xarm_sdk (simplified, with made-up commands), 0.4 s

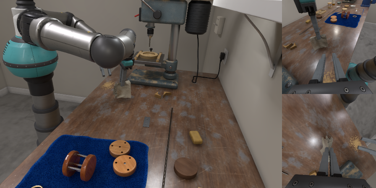R 327 -186 95, 1 23 -97, 4 97 23, 4. L 304 -61 102, -15 -77 -61, -98 18 1, 22. Camera -61 -915 466, 50 73 -46, 84 -55 4
right.set_servo_cartesian([327.1, -185.6, 94.7, 166.7, -0.2, 177.5])
right.set_gripper_position(38)
left.set_servo_cartesian([303.9, -61.3, 101.9, 178.8, -52.1, -99.3])
left.set_gripper_position(236)

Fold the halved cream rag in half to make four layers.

right.set_servo_cartesian([326.0, -237.0, 62.8, 150.9, 0.0, 177.3])
right.set_gripper_position(41)
left.set_servo_cartesian([304.2, -61.3, 101.6, 178.8, -52.0, -99.3])
